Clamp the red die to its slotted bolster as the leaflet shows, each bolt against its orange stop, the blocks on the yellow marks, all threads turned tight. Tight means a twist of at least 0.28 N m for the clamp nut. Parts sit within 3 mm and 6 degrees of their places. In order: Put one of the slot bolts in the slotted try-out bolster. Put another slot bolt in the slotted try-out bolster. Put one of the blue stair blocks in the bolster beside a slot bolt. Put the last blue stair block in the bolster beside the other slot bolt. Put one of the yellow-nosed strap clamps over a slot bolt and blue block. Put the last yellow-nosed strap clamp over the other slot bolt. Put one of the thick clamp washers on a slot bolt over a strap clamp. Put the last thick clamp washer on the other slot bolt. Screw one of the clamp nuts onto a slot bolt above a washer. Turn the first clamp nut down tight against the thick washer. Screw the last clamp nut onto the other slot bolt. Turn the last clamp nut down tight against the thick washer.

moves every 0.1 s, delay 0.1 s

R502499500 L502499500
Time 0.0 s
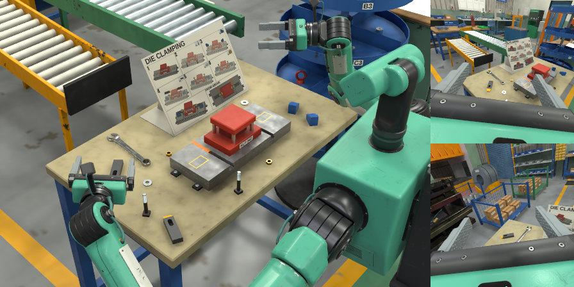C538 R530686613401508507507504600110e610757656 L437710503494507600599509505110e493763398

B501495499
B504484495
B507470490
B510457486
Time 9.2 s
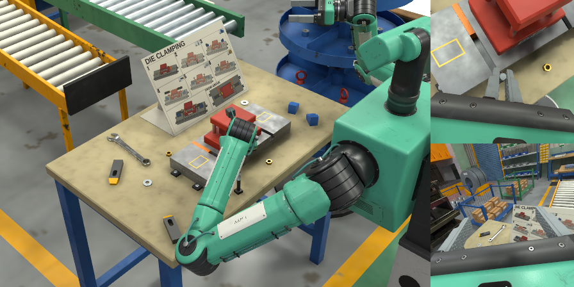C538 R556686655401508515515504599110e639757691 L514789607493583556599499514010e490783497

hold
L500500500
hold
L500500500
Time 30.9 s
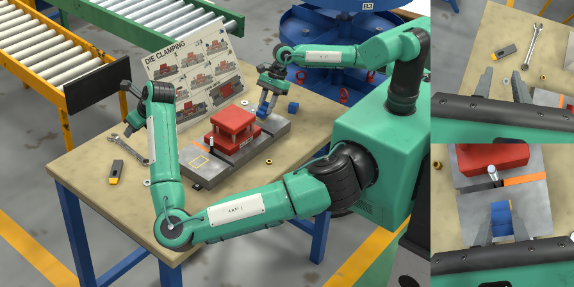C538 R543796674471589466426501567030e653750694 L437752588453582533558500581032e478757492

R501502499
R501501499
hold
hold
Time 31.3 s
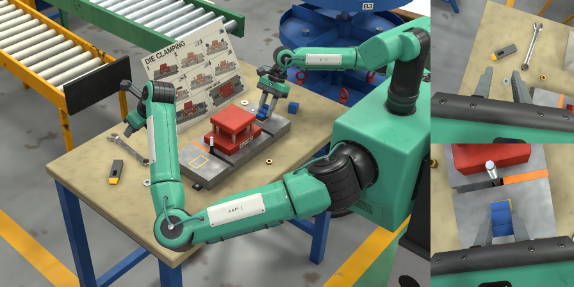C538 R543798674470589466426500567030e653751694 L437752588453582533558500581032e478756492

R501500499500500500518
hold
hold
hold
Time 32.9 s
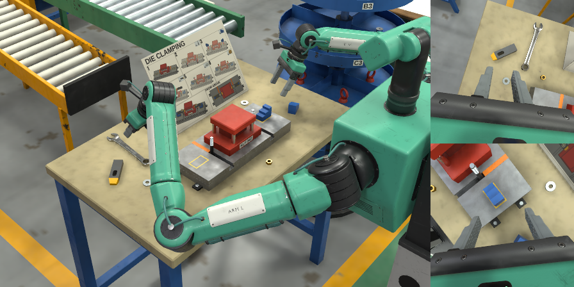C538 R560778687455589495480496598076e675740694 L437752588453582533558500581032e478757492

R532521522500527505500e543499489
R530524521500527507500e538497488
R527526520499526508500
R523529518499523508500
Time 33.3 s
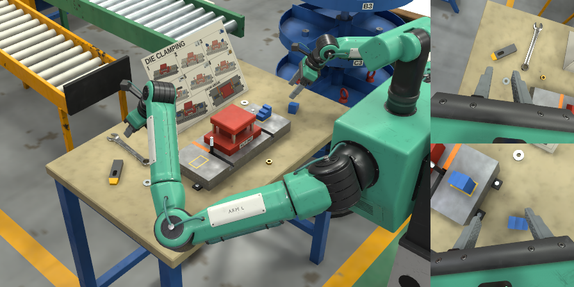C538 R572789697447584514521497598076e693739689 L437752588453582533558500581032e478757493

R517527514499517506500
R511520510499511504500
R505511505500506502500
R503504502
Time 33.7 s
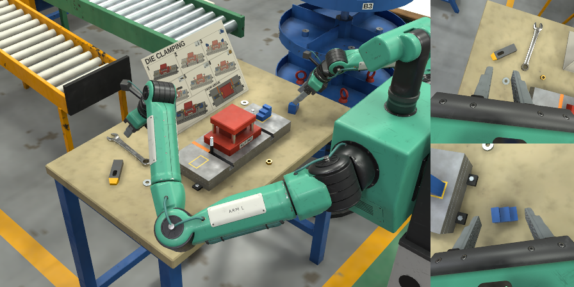C538 R576797701446581521535500594076e699740686 L437752588453582533558500581032e478757493

hold
hold
R500499499
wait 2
R500499499
hold
R500499499
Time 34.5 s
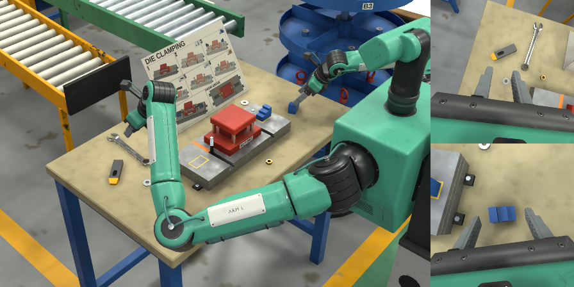C538 R576797701446581521535499594076e699740686 L437752588453582533558500581032e478757493

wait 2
R499504500
R497510500
R494517501
R493522502500501500500
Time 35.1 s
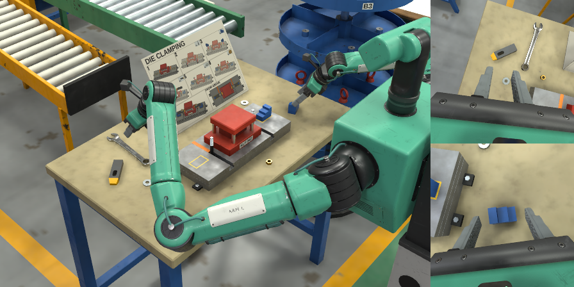C538 R575800701446581521535499594076e697742687 L437752588453582533558500581032e478757493

R494520502
R496515501
R497509500500500500500
R499505500
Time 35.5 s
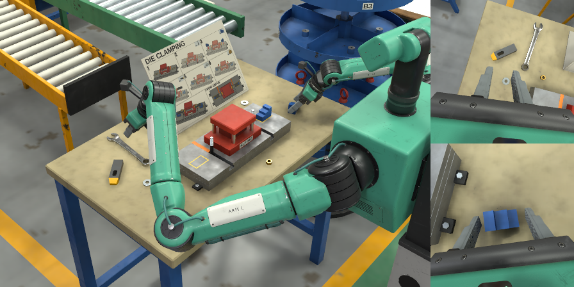C538 R572809702446581521536500593076e694746688 L437752588453582533558500581032e478757493

R500502499
R500500499
hold
R500498499500500500460
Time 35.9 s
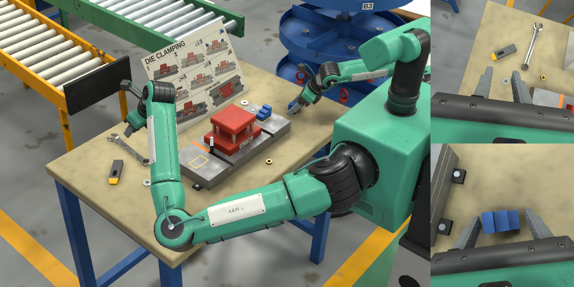C538 R572810702446582521536499593076e693746688 L437752588453582533558500581032e478757493

R500499499500500500460
R501499499500500500460
R501499499500500500460
R501499499500500500490
R501499499500500500490
R501499499500500500490
hold
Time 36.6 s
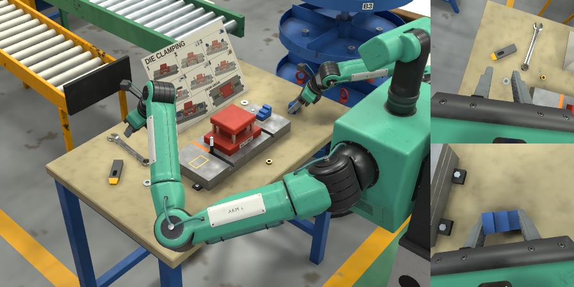C538 R572810702446582521536500593052e693746688 L437752588453582533558500581032e478757493

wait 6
R501499499
hold
hold
R501495498
R499489497
R494476493500501500500
R487465486500502500500
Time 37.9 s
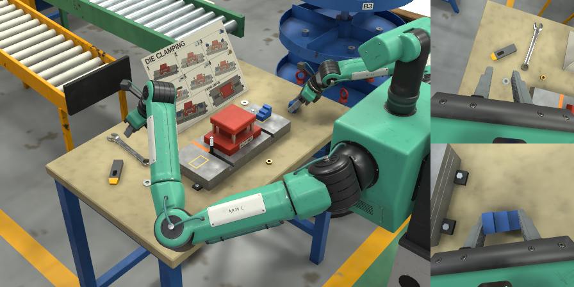C538 R570803700447582521537500593052e693746688 L437752588453582533558500581032e478757493

R479457477500503500500e478496509
R472456470500503500500e468499511
R468459466500504501500e460501512
R465463464500504501500
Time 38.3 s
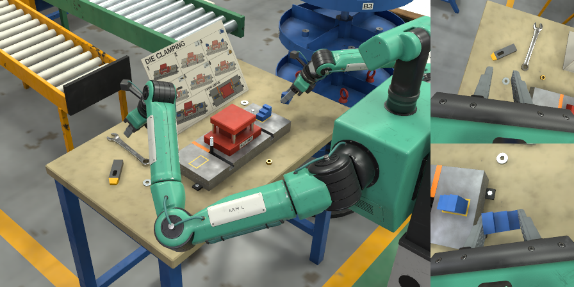C538 R558786687448582524542500591052e681745692 L437753588453582533558500581032e478756492

R464466463501504500500
R463468461501504500500
R462471460500504501500
R462473460500504501500e435496500
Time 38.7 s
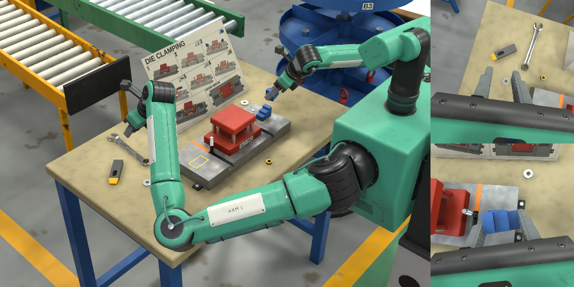C538 R541773670449581528548500588052e655746695 L437752588453582533558500581032e478757492

R461475459500504500500e434492497
R460477458500503500500e432492491
R459480458500504501500e432493485
R459482458500504501500e434492480
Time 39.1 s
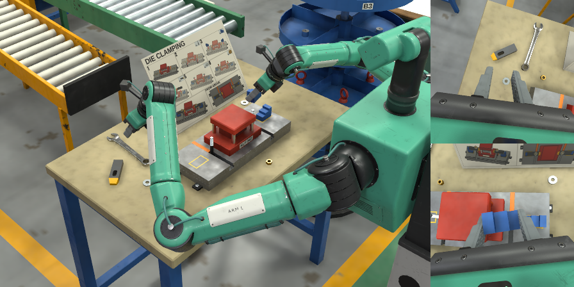C538 R525765654451581531552499585052e626742691 L437753588453582533558500581032e478757492

R460486457500504501500e439492477
R460490456500504501500
R459495457500504501500
R459501457500503501500
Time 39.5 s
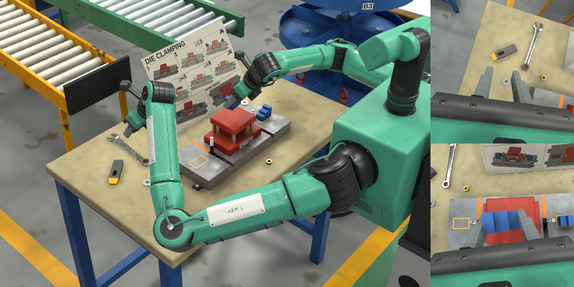C538 R507761635452581534558499582052e599739678 L436753588453582533558500581032e478756492

R461510459500503501500
R463519462500504501500
R469530467500504501500
R474540472500504501500
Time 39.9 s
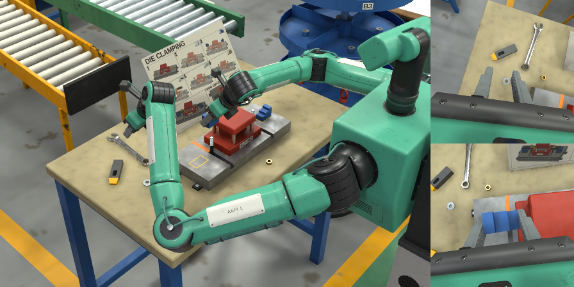C538 R489772616455581538563499578052e582742662 L436753588453582533558500581032e478756492

R482547481500503501500
R490548488500503501500
R496538494
R499525497500501500500
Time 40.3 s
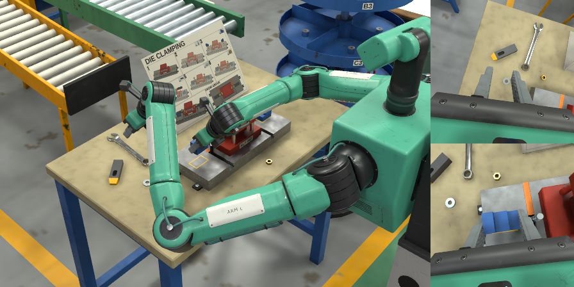C538 R484790611455580540566499575052e577751653 L436753588453582533558500581032e478756493

R501511500
hold
hold
hold
hold
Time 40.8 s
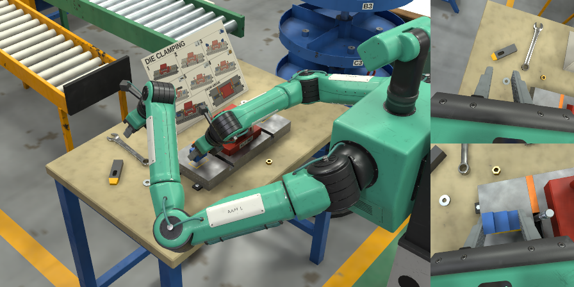C538 R484792611456580540566499575052e577753652 L436753588453582533558500581032e478756492

hold
hold
R503498501
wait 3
R501500500
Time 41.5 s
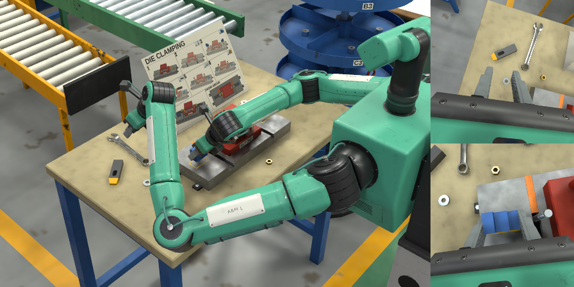C538 R484792611456580540566499575052e578753653 L436753588453582533558500581032e478756492

R501503500
R502506499500500500500
R502507499500501499500
R501507499
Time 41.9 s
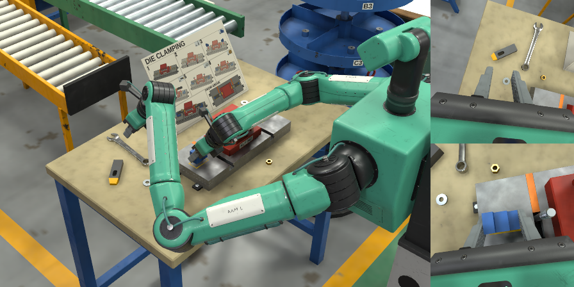C538 R484796611457581540567499574052e577754652 L436753588453582533558500581032e478756492

R501505499
R502502500
R502500501
hold
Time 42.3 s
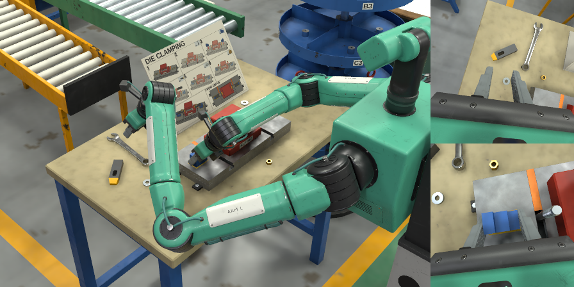C538 R484798611457581540567499574052e578755652 L437752588453582533558500581032e478756492

hold
hold
R501500500500500500518 L499504503499502499500
R501499500 L495511506498505499524
R501496500 L490522511495510498500
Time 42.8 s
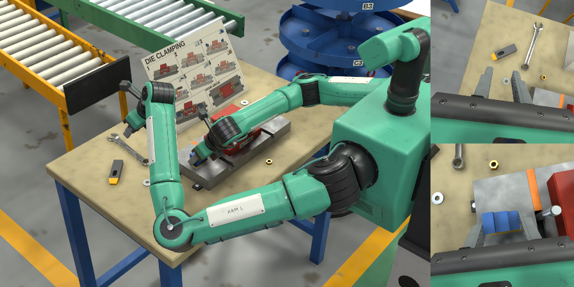C538 R484798611457581540567499574070e578755652 L435755589455583533561501579038e478757493

R502490500 L486530514492516498500
R502481501 L484535516491521497500
R502472503 L484537517491523496500
R504461507 L484538518492525496500
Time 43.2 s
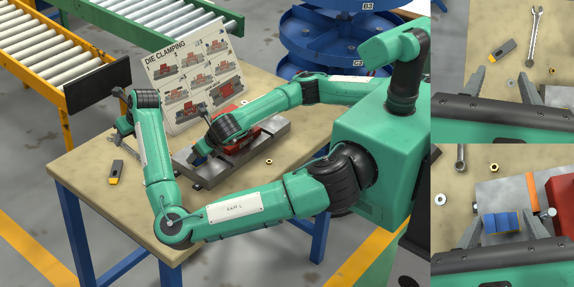C538 R484790612457581540567499574070e577752653 L428771596470590533582506557056e478758499

R507452514 L484538518493526496500
R512451524499501500500 L485538518494526496500
R516455533499502500500 L486538517495526496500
R521462542500502500500 L487537516496524497500
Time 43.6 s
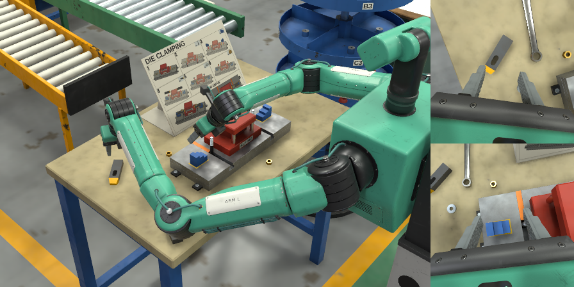C538 R487773619457581540568500574070e581742661 L421786602488594532596504526056e478758511

R526470547 L489535514498521497500
R531479549500502500500 L493526510499514498500
R534484551 L497516506500508500500
R536489550500502500500 L500506502
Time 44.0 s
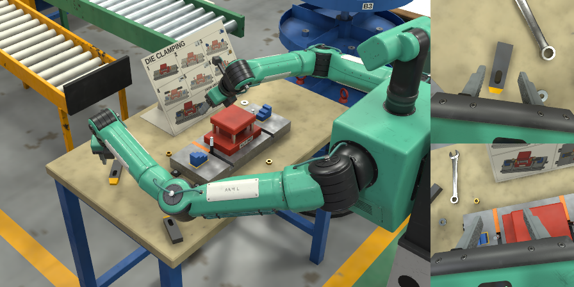C538 R498761640458581541569500572070e595738675 L416800608501595531600499499056e479757522

R538494549
R540498547500501499500
R542501546500502499500 L501499500
R544503545499502500500
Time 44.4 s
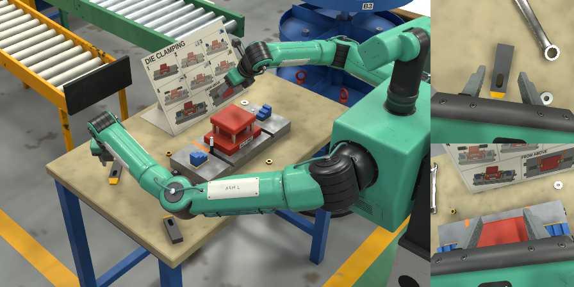C538 R514759662459582541571499571070e616739688 L416801608501595531600500498056e480757523

R545505544499502500500
R546506542
R547507540500502500500
R548510538
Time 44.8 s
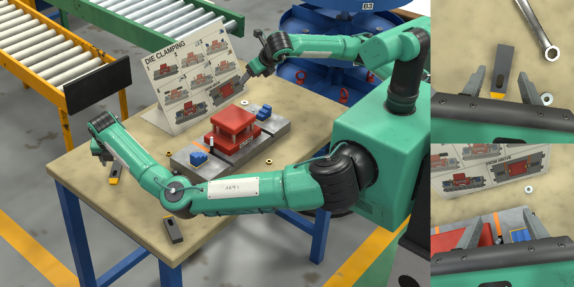C538 R533762682460582541572500569070e641741695 L416802608501595531600500498056e480757523

R549511538
R550512535500502500500e559498500
R551514533
R548515529500502499500
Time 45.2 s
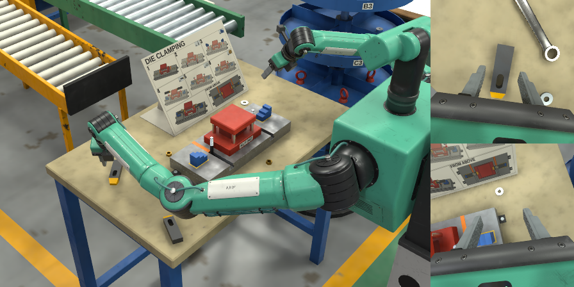C538 R554768698461582542574500567070e669741695 L416802608501595531600500498056e480758523

R543516525
R532514518
R521510510
R510505504
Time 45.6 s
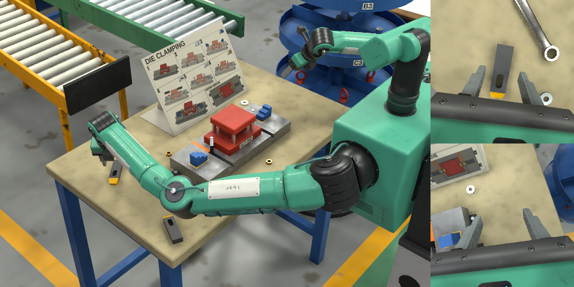C538 R570774709462582542575500566070e685740692 L416801608500595531600500498056e480757523

hold
hold
hold
hold
hold
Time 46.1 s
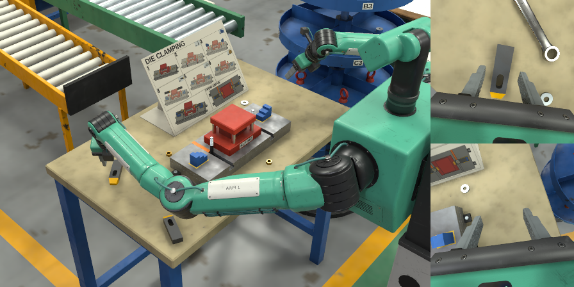C538 R572775710463582542575500566070e686740691 L416801608500595531600500498056e480757523

R500499498 L500499498
R499499497
L500499498
hold
hold
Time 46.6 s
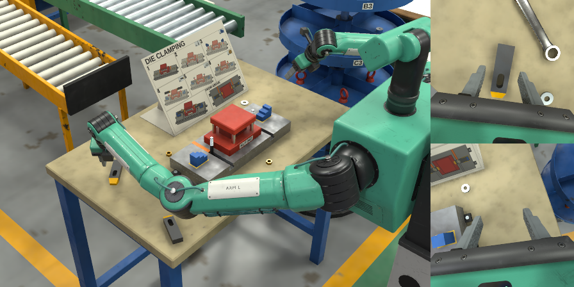C538 R572775709463582543575500566070e685740691 L416801608500595531600500498056e479757523

hold
L501505501499500500500
L501512502
L502516503
L502517502
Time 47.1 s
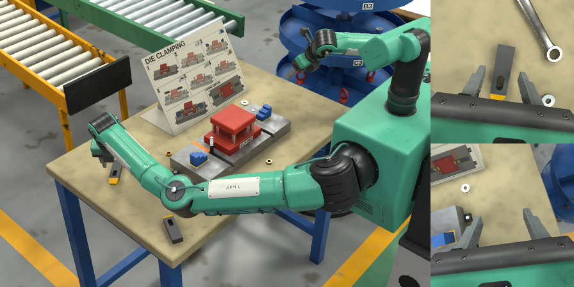C538 R572775709463582542575500566070e685740691 L416805609501595530600500498056e480758525

L501512502500501500500
L501507501
hold
hold
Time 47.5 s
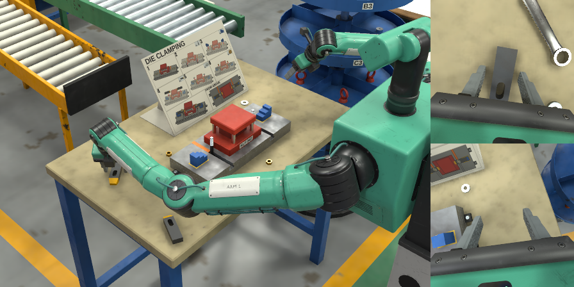C538 R572775709463582542575500566070e685740691 L416810610501595530600500497056e481759526

L501499499500500500460
L501499499500500500460
L501499499500500500460
L501499498500500500469
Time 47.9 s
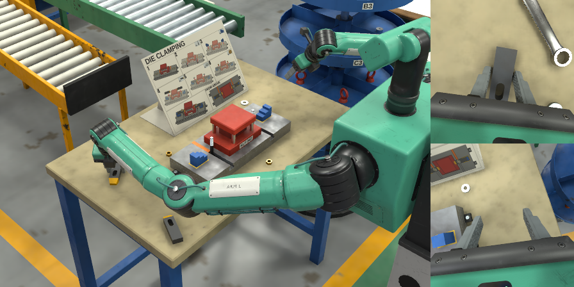C538 R572775709463582542575500566070e685740691 L416810610501595530600500497031e481759526

hold
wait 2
L502495499
L504489501
L513477505500502500500e501498502
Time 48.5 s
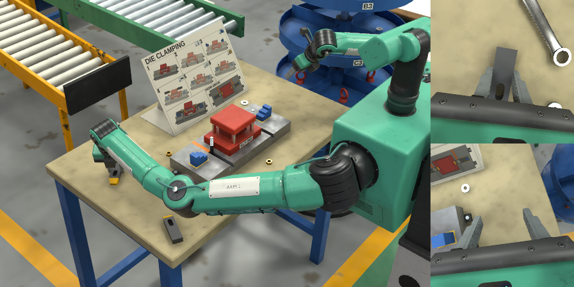C538 R571775709463583542575500566070e685740692 L417808610501595530600500497031e481759526

L524467509500504500500
L535460514500505500500
L542458518501507500500
L547459520501508500500
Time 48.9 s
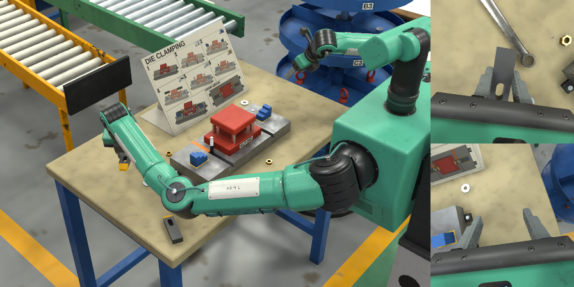C538 R572775709463582542575500566070e685740691 L433792617503595530599500488031e480758524

L549462521500508499500
L549464522500508499500
L550464522500509500500
L552465522500509500500
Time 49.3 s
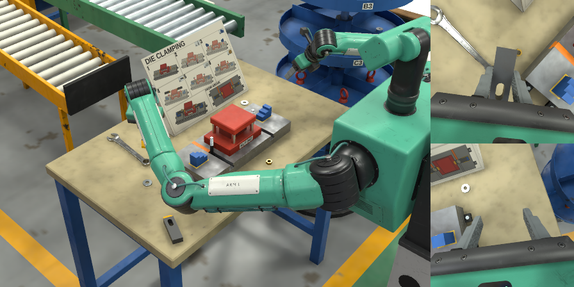C538 R572775709463582542575500566070e685740691 L454777628507595529597500476031e480756528

L552467522500508499500e506493525
L553468523500508499500e508493528
L553470524501508500500e509493530
L553472524501508500500e510491530
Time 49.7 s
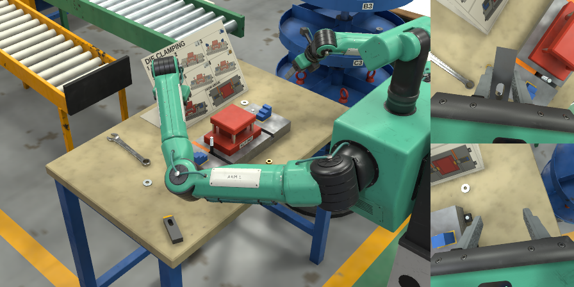C538 R572775709463582542575500566070e685740691 L473766637511595528594500466031e483753539

L554474523500509500500e507480527
L555477523500509500500e508479526
L555480522500508500500
L556484523500508499500e514484530
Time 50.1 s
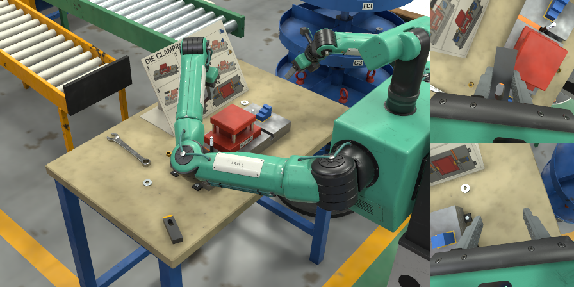C538 R572775709463582542575500566070e685740691 L497757649514595526589500454031e487746551

L556489524501508499500e514483528
L555497524501508500500
L554506523500508500500
L548519520500508500500
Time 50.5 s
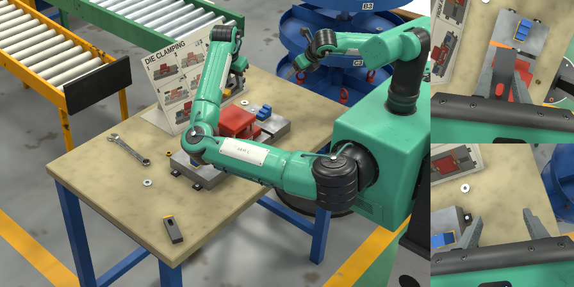C538 R572775709463582542575500566070e685740691 L524757662518595524582499442031e494742564

L541531517501508500500
R500498498 L531541512501507499500
L520544506501506499500
L510536502500504500500
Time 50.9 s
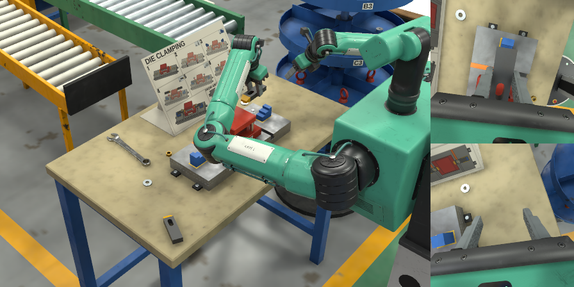C538 R572775709463582542575500566070e685740692 L535774667521595523576499435031e501750569

L504524500500502500500
L502510499
hold
L500497498
